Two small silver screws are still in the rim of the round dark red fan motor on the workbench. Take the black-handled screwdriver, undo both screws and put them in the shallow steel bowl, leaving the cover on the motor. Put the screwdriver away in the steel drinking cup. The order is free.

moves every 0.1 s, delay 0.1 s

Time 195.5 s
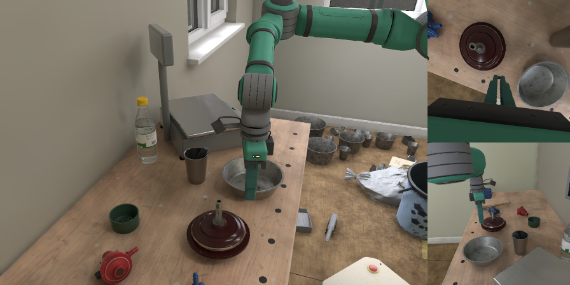C530 R521637417500600500503500600008e547544511

R500502552500500500500
R500504551
R500510549
R500517544
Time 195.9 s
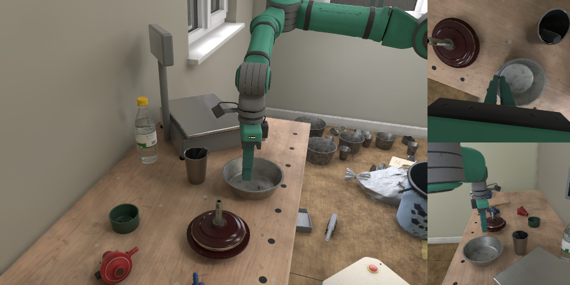C530 R521638442500600500503500600008e553543530

R500528532
R500536520
R500533510
R500524505
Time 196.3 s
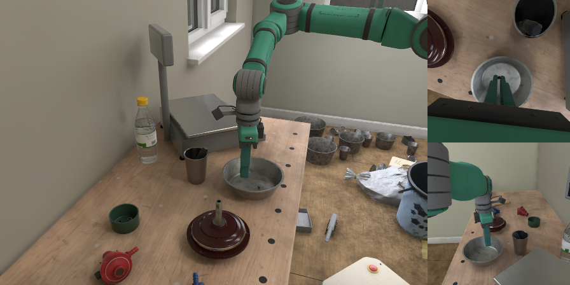C530 R521650456500600500503500600008e558549541

R500515502
R500510501
hold
R500502500
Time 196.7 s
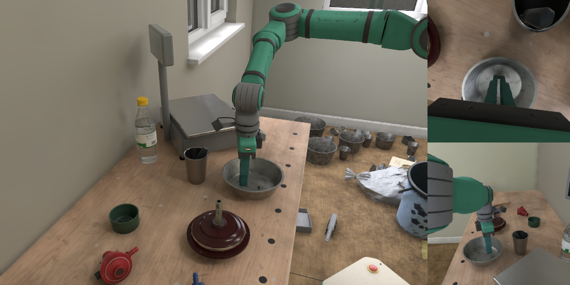C530 R521657458500600500503500600008e558553541

hold
hold
R501500500500500500513
hold
hold
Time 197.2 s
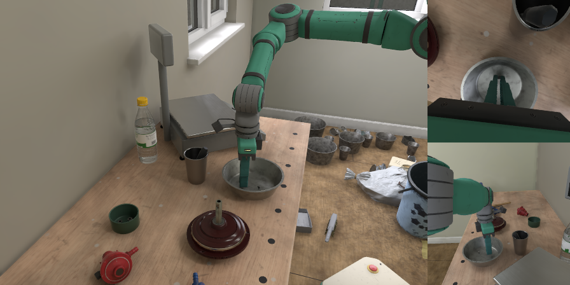C530 R521658458500600500503500600008e558554541

hold
R500499500
hold
R500498500
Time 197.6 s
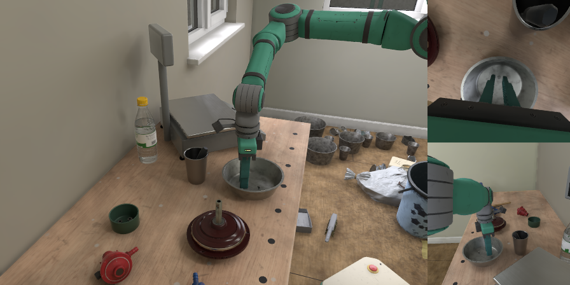C530 R521658458500600500503500600021e558554541

R500493500
R500484500
R500473500
R499464500
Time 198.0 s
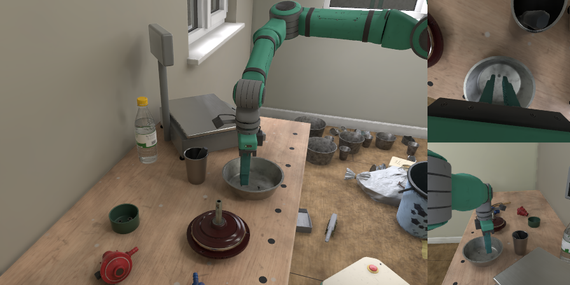C530 R521653458500600500503500600021e558552541

R500458500
R500456500
R500459501
R500464500
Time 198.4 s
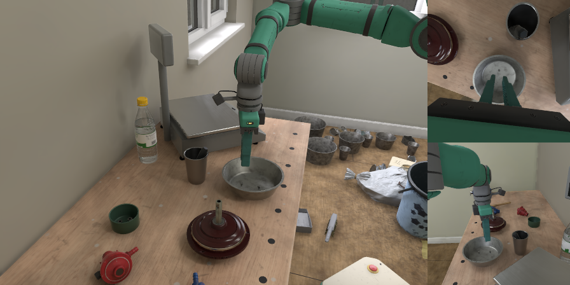C530 R521636458500600500503500600021e560541543

R500474500
R500483500
R500492500
R500497500
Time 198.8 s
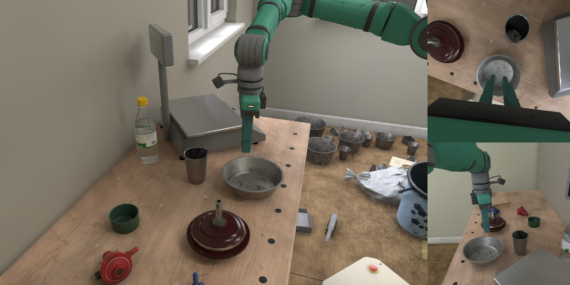C530 R521625458500600500503500600021e561534543

hold
hold
hold
hold
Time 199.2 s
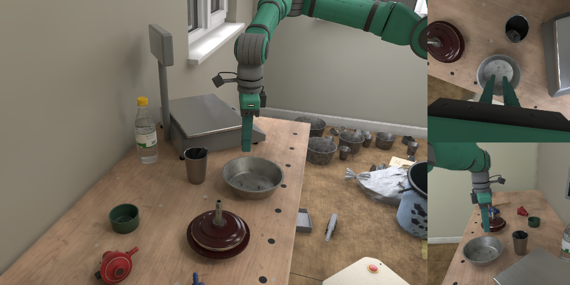C530 R521625458500600500503500600021e561534543

hold
hold
hold
hold
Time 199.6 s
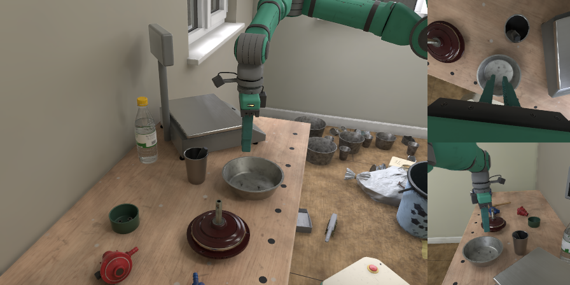C530 R521625458500600500503500600021e561534543

done
